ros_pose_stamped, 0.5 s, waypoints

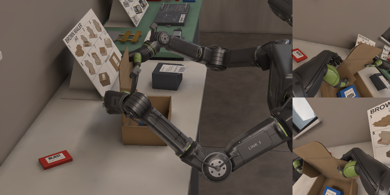R 618 -112 971, 1 89 -45, 100 0 0, 0, tips 15 39 124, 22 53 125, 4 53 125, -13 52 122, -27 51 109. L 617 76 975, -13 -89 -43, -99 14 1, 57, tips 14 -8 124, 21 -79 125, 4 -80 126, -13 -80 122, -27 -82 109. Base. Camera 372 1540 1724, 10 -89 -45, -100 -9 -4
right_pose: {position: {x: 0.6183, y: -0.1121, z: 0.9707}, orientation: {x: -0.602, y: -0.601, z: -0.373, w: 0.369}}
right_gripper: {position: 0.0000}
right_thumb: {thumb_x: 0.0147, thumb_y: 0.0389, thumb_z: 0.1242}
right_index: {index_x: 0.0219, index_y: 0.0531, index_z: 0.1249}
right_middle: {middle_x: 0.0043, middle_y: 0.0533, middle_z: 0.1247}
right_ring: {ring_x: -0.0126, ring_y: 0.0525, ring_z: 0.1219}
right_little: {little_x: -0.0272, little_y: 0.0506, little_z: 0.1093}
left_pose: {position: {x: 0.6174, y: 0.0758, z: 0.9746}, orientation: {x: 0.555, y: -0.637, z: 0.347, w: 0.408}}
left_gripper: {position: 0.0570}
left_thumb: {thumb_x: 0.0141, thumb_y: -0.0077, thumb_z: 0.1240}
left_index: {index_x: 0.0207, index_y: -0.0794, index_z: 0.1252}
left_middle: {middle_x: 0.0039, middle_y: -0.0800, middle_z: 0.1255}
left_ring: {ring_x: -0.0127, ring_y: -0.0802, ring_z: 0.1219}
left_little: {little_x: -0.0270, little_y: -0.0820, little_z: 0.1091}
base: {forward: 0.0000, left: 0.0000, turn_left: 0.000}

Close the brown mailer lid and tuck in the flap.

right_pose: {position: {x: 0.6171, y: -0.1635, z: 0.9710}, orientation: {x: -0.625, y: -0.575, z: -0.408, w: 0.335}}
right_gripper: {position: 0.0566}
right_thumb: {thumb_x: 0.0147, thumb_y: 0.0088, thumb_z: 0.1242}
right_index: {index_x: 0.0209, index_y: 0.0829, index_z: 0.1254}
right_middle: {middle_x: 0.0043, middle_y: 0.0806, middle_z: 0.1254}
right_ring: {ring_x: -0.0126, ring_y: 0.0832, ring_z: 0.1215}
right_little: {little_x: -0.0279, little_y: 0.0838, little_z: 0.1100}
left_pose: {position: {x: 0.6132, y: 0.0732, z: 0.9781}, orientation: {x: 0.532, y: -0.651, z: 0.323, w: 0.434}}
left_gripper: {position: 0.0470}
left_thumb: {thumb_x: 0.0150, thumb_y: -0.0085, thumb_z: 0.1241}
left_index: {index_x: 0.0206, index_y: -0.0698, index_z: 0.1252}
left_middle: {middle_x: 0.0040, middle_y: -0.0702, middle_z: 0.1255}
left_ring: {ring_x: -0.0127, ring_y: -0.0694, ring_z: 0.1220}
left_little: {little_x: -0.0273, little_y: -0.0722, little_z: 0.1091}
base: {forward: 0.0002, left: 0.0001, turn_left: 0.000}
